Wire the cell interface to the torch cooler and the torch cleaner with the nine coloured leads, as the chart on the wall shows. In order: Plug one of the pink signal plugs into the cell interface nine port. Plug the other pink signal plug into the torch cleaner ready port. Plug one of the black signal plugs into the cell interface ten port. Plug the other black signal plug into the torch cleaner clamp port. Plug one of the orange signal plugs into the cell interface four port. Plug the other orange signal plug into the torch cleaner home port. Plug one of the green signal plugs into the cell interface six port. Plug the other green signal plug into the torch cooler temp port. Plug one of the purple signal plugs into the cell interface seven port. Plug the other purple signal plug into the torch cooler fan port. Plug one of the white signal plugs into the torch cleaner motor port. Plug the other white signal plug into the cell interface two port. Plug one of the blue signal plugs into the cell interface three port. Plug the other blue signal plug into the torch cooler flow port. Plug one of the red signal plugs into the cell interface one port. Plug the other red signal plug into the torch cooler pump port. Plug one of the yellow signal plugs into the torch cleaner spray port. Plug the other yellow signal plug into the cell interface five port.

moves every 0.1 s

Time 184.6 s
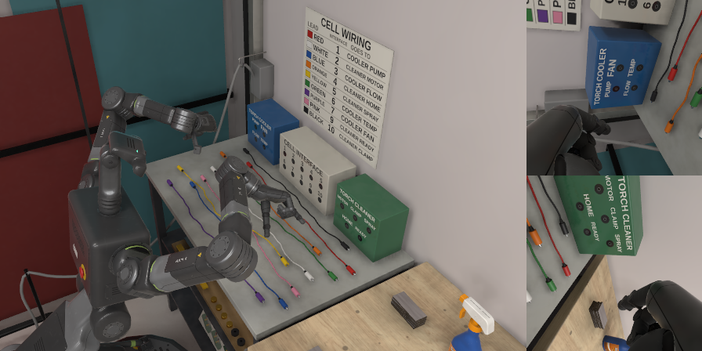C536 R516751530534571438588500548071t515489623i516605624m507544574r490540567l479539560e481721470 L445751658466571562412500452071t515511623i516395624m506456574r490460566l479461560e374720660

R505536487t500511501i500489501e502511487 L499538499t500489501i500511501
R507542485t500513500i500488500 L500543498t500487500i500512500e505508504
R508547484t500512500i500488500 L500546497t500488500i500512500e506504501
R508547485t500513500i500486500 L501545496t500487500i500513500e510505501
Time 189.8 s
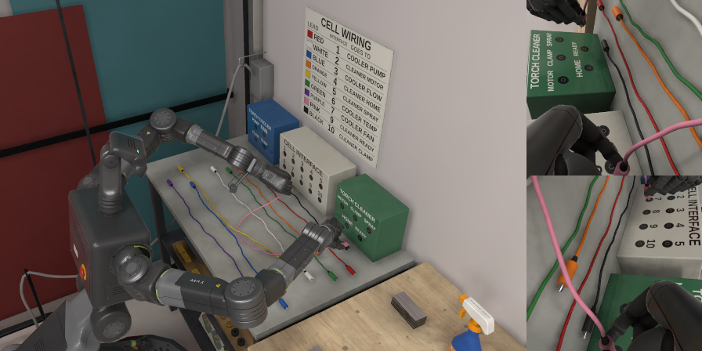C536 R563788552568571518474500596001t515536624i516559625m507545563r490543556l478542551e490750461 L524788620551571548432499574001t515465624i517442625m507455562r490457556l478458551e415737648

R521506514500481500500 L530508503499518499500
R517503512501483499500e513514532 L522505508499516499500
R511501509501488499500t504526489i505473487m500500499e509510525 L513503507500512499500
R505498504t503518493i503481492e505504515 L505500505500507499500
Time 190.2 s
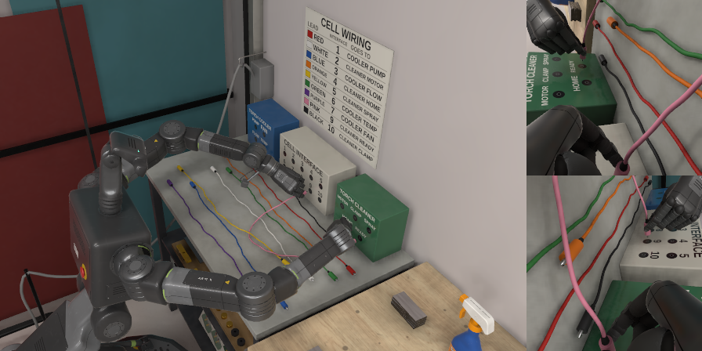C536 R571790558562571533453500588001t515536624i516559625m507545563r490543556l478542551e495756472 L535790621560571536449500586001t515465624i517442625m507455562r490457556l478458551e421748647

R500499501500498499500t503512496i502487495 L500500501t504474489i504526488r500499500
Lt504482493i503518492
R498498500t502512496 Lt503488496i501513495
hold
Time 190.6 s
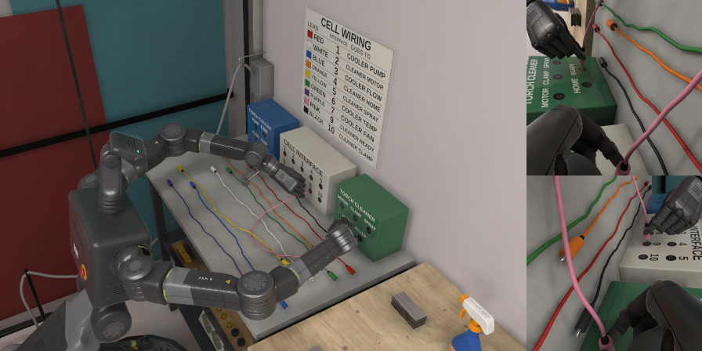C536 R571790558562571535451500587002t516536624i516560625m507545562r490543556l478542551e495757472 L535791621562571534451500587002t516465624i517441625m507455562r490457556l478458551e421750648

hold
Li502512496
R498498501 L498499501
hold
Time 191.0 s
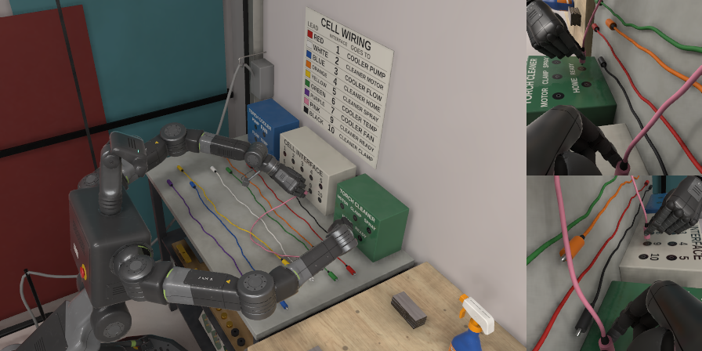C536 R571791558562571534451500587002t516535624i516560625m507545562r490543556l478542551e495757472 L535791621561571534451500587002t517465624i516441625m507455562r490457556l478458551e421750648

hold
hold
R502498503499497501500 L501499502501503500500
R505498505499495501500 L503499503501505500500
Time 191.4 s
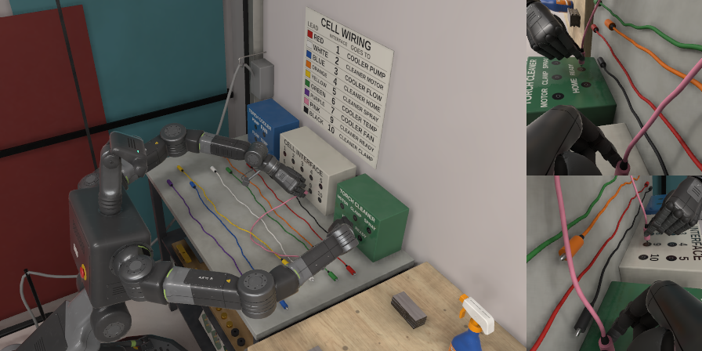C536 R571790558561571535451500587002t516535624i516560625m507545562r490543556l478542551e496757473 L536791621562571534452500588002t517465624i516441625m507455562r490457556l478458551e421750648

R506499506 L504500504500505500500t500487496i502513496
R505500504500498500500 L504499505
R504498503 L503499504
R505498502t500516495i503484494 L503498505t500486495i503515494
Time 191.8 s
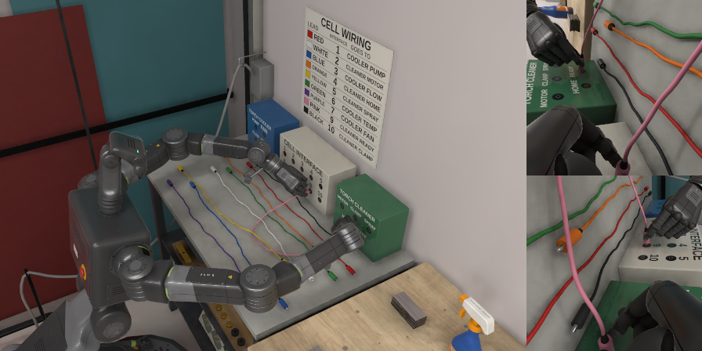C536 R573790560559572537447500585002t517535624i516560625m507545562r490543556l478542551e497758479 L537791622563571531456500590002t517465624i516441625m507455562r490457556l478458551e422754647

R505499503t499519493i503481492 L504500506t500483494i503518493
R505500503t500522492i504478491 L504500506t500480492i504521491
Rt500524490i505475489 L503500505t500477491i504523490
Rt499527488i503472487 L502500505500499499500t500474489i504526488
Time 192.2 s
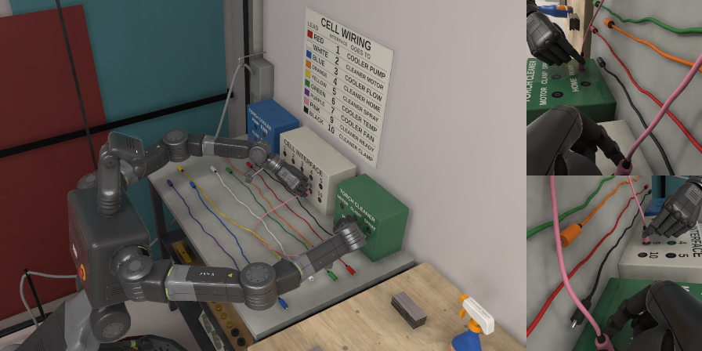C536 R575790560559572537447500585001t518536624i522559625m507545562r490543556l478542551e497758481 L538791623563571531456500590002t518465624i519441625m507455562r490457556l478458551e423755646

R501500503t500528487i500471485 Lt500472487i502528485
Li505528486
Ri505471486
hold
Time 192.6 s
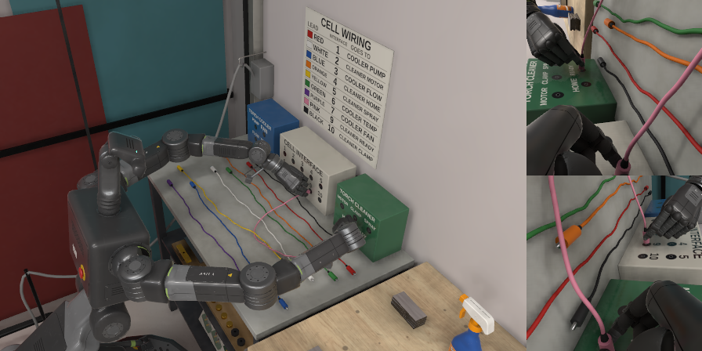C536 R574790560559572537447500585001t518537624i516559625m507545562r490543556l478542551e497758481 L538791623563571531456500590001t517464624i516442625m507455562r490457556l478458551e423755646

hold
hold
hold
R504499501 L502499505
R505499501 L503499506
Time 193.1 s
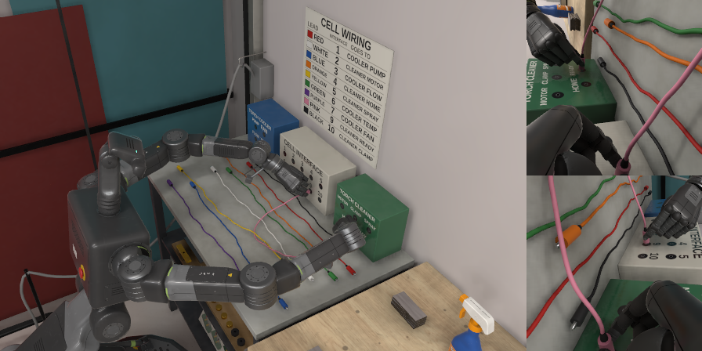C536 R574790560559572537447500585001t518537624i517560625m507545562r490543556l478542551e497758482 L538791623563571531456500590001t517464624i516441625m507455562r490457556l478458551e423755646

R507499502 L505499508
R509500503t499527488 L507499510
R510501504 L508500511
R510501504 L508501512t498473488
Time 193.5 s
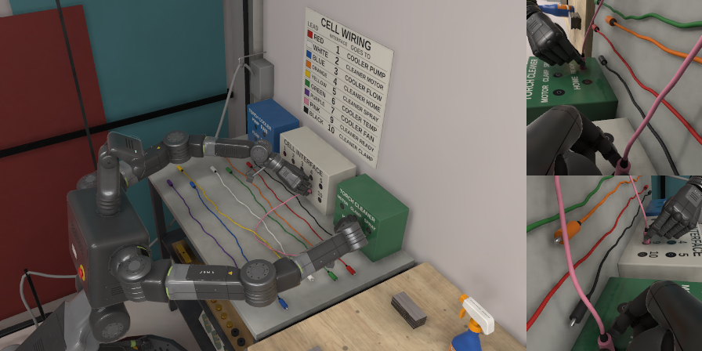C536 R576790560558572537446500584000t517537624i517560625m507545562r490543556l478542551e498758484 L539790624563571531456500590001t518464623i516441625m507455562r490457556l478458551e425756645

R509500502 L506501510
Rt501528487 L505500511t501473488
R508500503 L506500509
R506500504 L506500507
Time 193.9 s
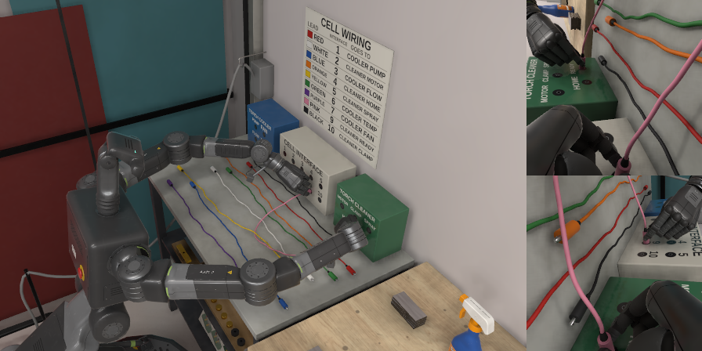C536 R576790560558572538446500584000t518537624i517560625m507545562r490543556l478542551e498759485 L539791624563571530457500590001t518464624i516441625m507455562r490457556l478458551e425757644

R502500502 L503500504
R498500501 L499500501
R496500500 L497500499e495492504
R494499500 L496500498
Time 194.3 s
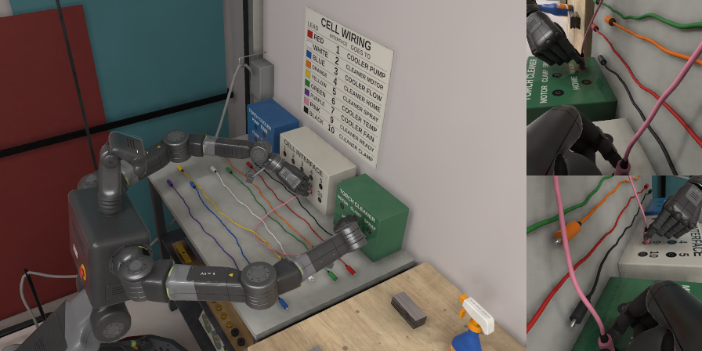C536 R575790560559572537447500585001t517537624i516560625m507545562r490543556l478542551e498758482 L539791624563571531456500590001t517464624i516442625m507455562r490457556l478458551e424755646

L496499498
Lt502472487
hold
Lt503474489i505525488
Rt503528486i505472486 Lt503472487i505528486
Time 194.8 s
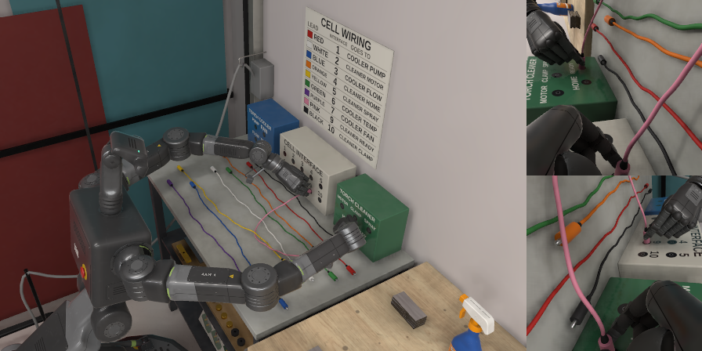C536 R575791560559571537447500585001t516537624i516560625m507545562r490543556l478542551e497758480 L539791623563570532455500589001t516464624i516441625m507455562r490457556l478458551e423754646

R498498501t501515495i502485495 L499499500t502485495i503515495
R500498503t501500500i501500500 L502499502t500500499i500501500
R502498503t500499500i500501500 L502499502t500501500i499499500
Rt500499500i500502500 L502499502t499501500i499499500
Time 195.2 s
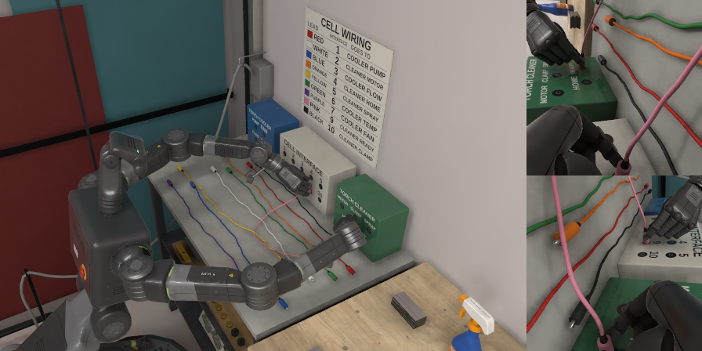C536 R575790561559571537447500585004t517534624i516561625m507545562r490543556l478542551e497758482 L539791623563571532456500590004t517467624i516440626m507455562r490457556l478458551e424754645

R500500501t499499500 L500499501t499501500i499498500
R497500500t499498500i500502500 L498499500t499502500i499497500
R494498498t499490500i500508500m500499504r500498504l500499503 L495498498t499509500i500491500m500501504r500502503l500501503
R492496496t498488500i499508500r500499503 L492495497t499510500r500501503
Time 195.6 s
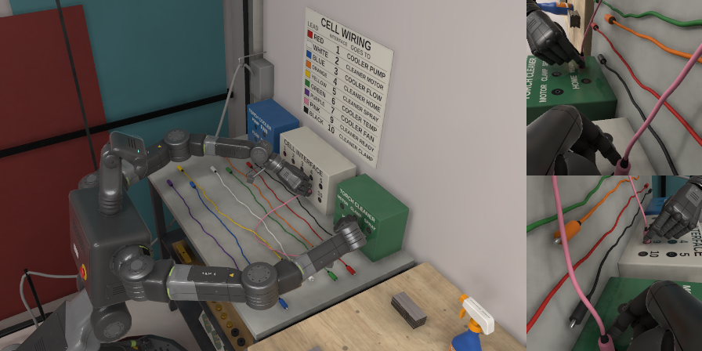C536 R575791561559572537447500585008t516531624i516564625m507545563r490543557l478541551e497758481 L539791624563571532455500590009t516470624i515436626m507455563r490457556l478458551e424754646

R489493495500503500500t499491500m500499506r500498507l501498506e497493486 L487492495500496500500t499507500i500494500m500501508r500502507l501502506
R486492494500509500500t499497500m499500506l501500503 L481489494500488500500r500501504l500501504
R484490494501513500500m499500506r500500504l500500503 L473485495500482500500m499500506l500500503
R482490493501515500500t500501500m500500505r500500502l500500502 L463483501500479500500m499500502r500500502l500500502
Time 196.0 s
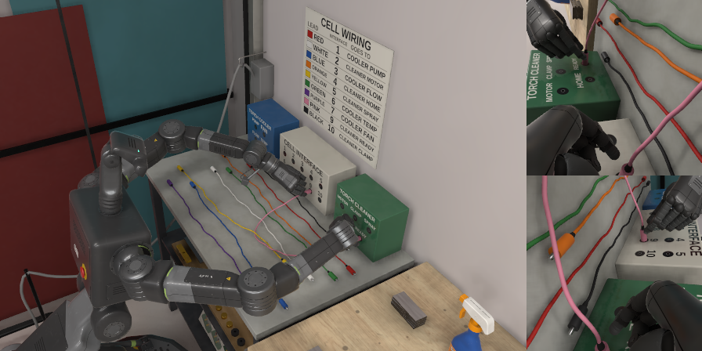C536 R571788558563571531455500590019t515523624i515571625m506544570r490541563l478540557e495755473 L533788622559570540445499583018t515477624i515430626m507456571r490459562l478460557e419743648

R482490494501516500500r500500502 L458484512499479500500m500500502e472451502
R482491495501516499500m500500502 L457487526499478500500m500500502r500500502e470467508
R483491496501516499500r500500502l501500501 L460491537499478500500r500500502l501500501e471481512
R483490496501516500500e489473489 L463493544499478500500e472489514
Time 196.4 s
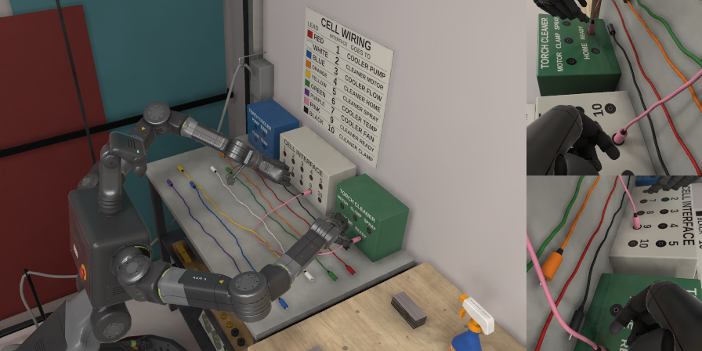C536 R565785556568570519475499597019t515523624i515571625m506543573r490541565l478540558e491748464 L518782631546570554424500565019t515477624i515430626m506456574r490459564l478460558e407729651

R482491497501516500500m500500501e490474493 L465496547500478501500
R482491498501516500500l500499501e492479496 L468495547500479501500r500501501l500501501
R483492503501516500500e496485502 L470497548500479500500
R486493509501516500500e500493506 L471497549500479500500
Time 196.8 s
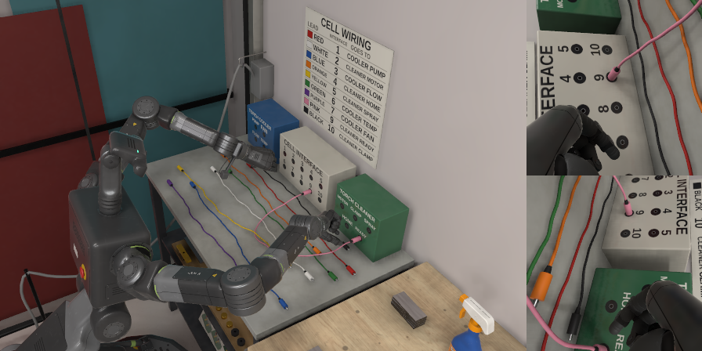C536 R559782555571570505496497600019t515523624i515571625m506543574r490541566l478539560e488739462 L505781649529571564409500541019t515477624i515430626m506456574r490460566l479461559e398727656

R489494515502516500500 L471498551500478500500
R494498518502516500500 L472498551500478500500
R499500519501516500500 L473498551500479500500e488512512
R503503518501516500500 L473499551500479501500
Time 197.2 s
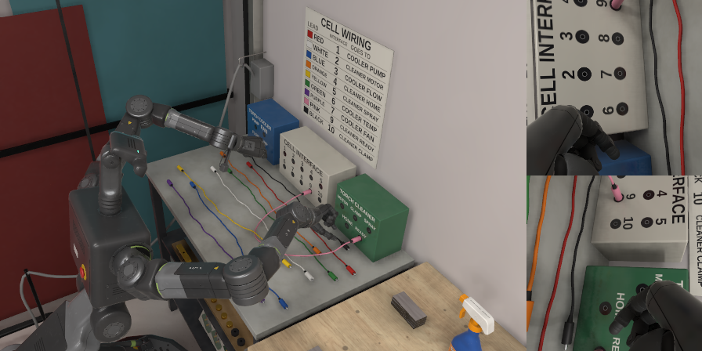C536 R557782560570570492516496599019t515523624i515571625m506543574r490541566l478539560e490737469 L494781669510571570401501514019t515477624i515430626m506456574r490460566l478461560e391729660

R506506516501516499500 L474500553500479501500
R508509512501516499500 L476500553501479500500
R509513508501516499500 L480504554501478500500
R510513506502516499500 L487510553501479500500e511518504
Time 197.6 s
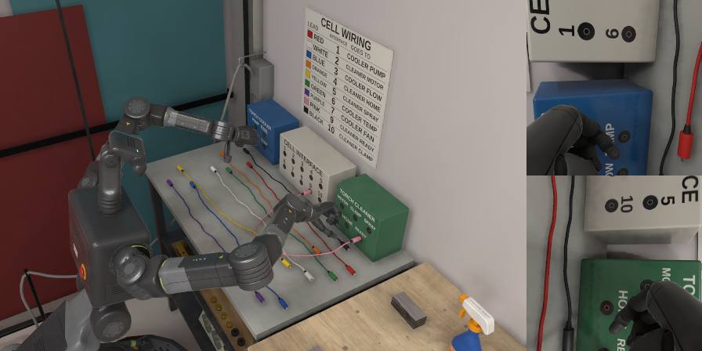C536 R560785565568570478536494593019t515523624i515571625m506543574r490541566l478539560e493738480 L485782690490571570401500486019t515477624i515430626m506456574r490460566l478461560e388732663

R509514505502516499500 L494519546500479500500
R509515504501516500500 L499526534500479500500
R509515502501514500500 L501527521501481500500
R509514501501512499500 L502522511501484500500
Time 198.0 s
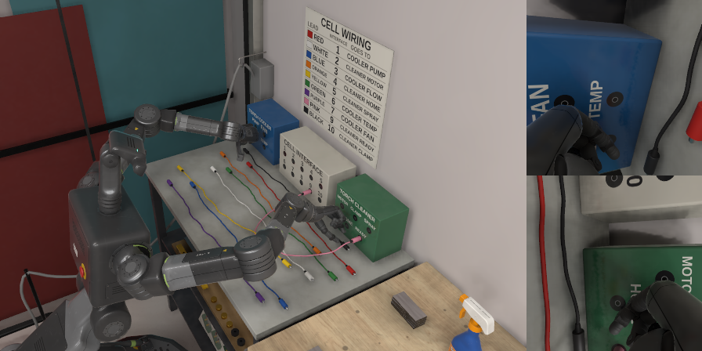C536 R563791566562571466555492583019t515523624i515571625m506543574r490541566l478539560e495740489 L483791705471571564408499460019t515477624i515430626m506456574r490460566l478461560e397740662

R506510500500508499500 L501514505501489500500
R502505500 L501506501501494500500
R500500499500501500500
L499498499
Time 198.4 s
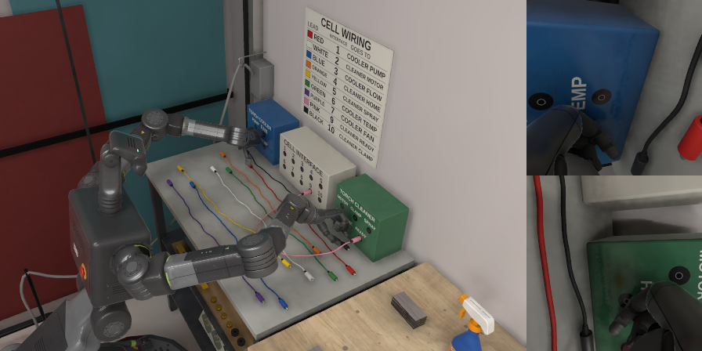C536 R565794566560570462561492579019t515523624i515571625m506543574r490541566l478539560e496742493 L484795706465570562413500450019t515477624i515430626m506456574r490460566l478461560e402742660

hold
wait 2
R500499499 L500499499
R500499498 L500498498
L500498498
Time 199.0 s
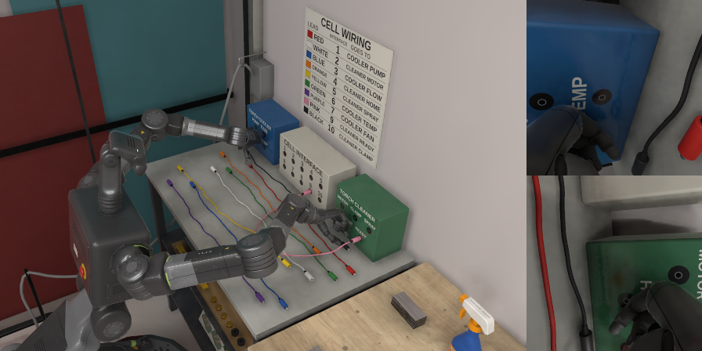C536 R565794566560571462560492579019t515523624i515571625m506543574r490541566l478539560e496742493 L484795706465570562413500451019t515477624i515430626m506456574r490460566l478461560e402742660

hold
hold
hold
R501507500500502500500 L500507502t500496500i500506500
R503515499499504500500 L501515504499499499500
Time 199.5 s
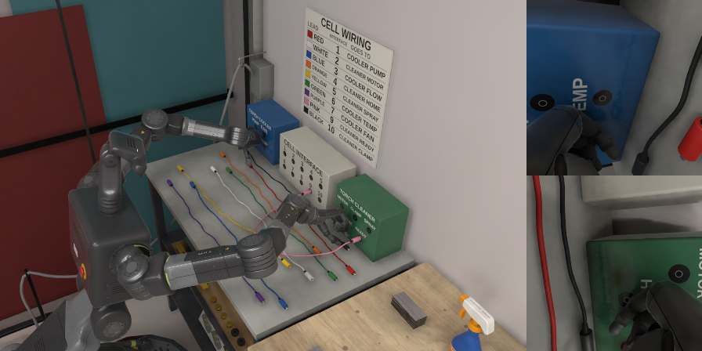C536 R566795566559571461561492579019t515523624i515571625m506543574r490541566l478539560e496743493 L484795706465570562413500451017t515476624i515431626m506456574r490460566l478461560e402743660

R504520500499505500500e502508515 L502520505i500506500
R504516500499506500500 L502516504500498500500t500497501i500506500
R501508500 L500509502t499497501i500506500
Lt500496500i501506500
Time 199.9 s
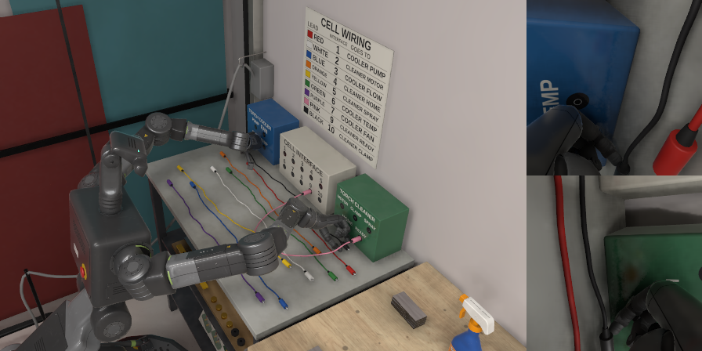C536 R567801566556570457566493575019t514523624i515571625m506543574r490541566l478539560e496745498 L485802708464571561414500449009t515472625i515439626m506456574r490460566l478461560e404747660

Lt500494500i501507500
Lt500494500i501507500
Rt502499500 L499500499t500495500
R500501500500502501500t501504500i500495500 Lt501489496i502514495m500500499r500500499l500500499
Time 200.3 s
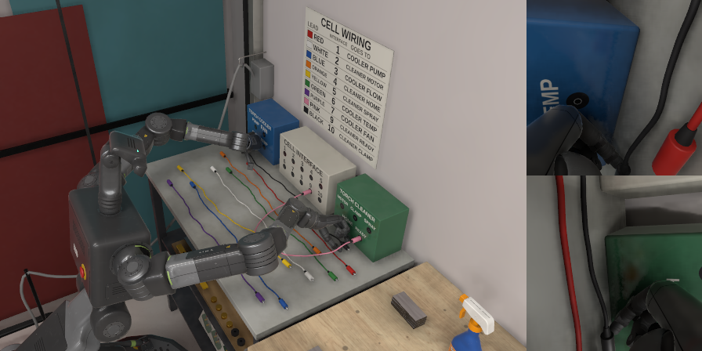C536 R567801566556570457566493575018t514524624i515571625m506543574r490541566l478539560e496745498 L485802708464571561414500449004t515468625i516442627m506456574r490460566l478461560e405747660

R500502500499506501500 L499501499t503478491i505524489m500500497r500500497l501500497
R500502500499509502500i500495500 Lt504469485i507532482
R499502501499511502500t502505500i500495500 Lt504469486m500500497r500500497l501499497
R499501501499512502500i500494500 Lt504469487i507532483m500500497r500500497l501499497
